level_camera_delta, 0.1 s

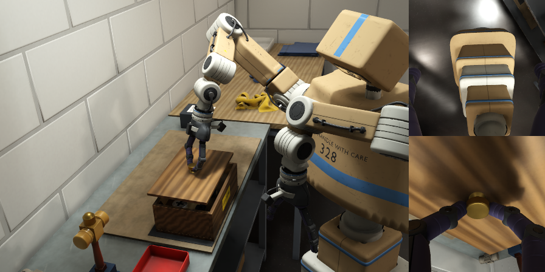R -74 642 1075, -24 96 -12, 45 0 -89, 20, tips 0 -18 145, 0 19 146. L 169 667 785, 0 100 0, -56 0 83, 126, tips 0 75 146, 0 -74 147. Camera 815, -3 45 89, 100 6 0

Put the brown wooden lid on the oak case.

R512508495500500499485t500532481i500454469 L499500500
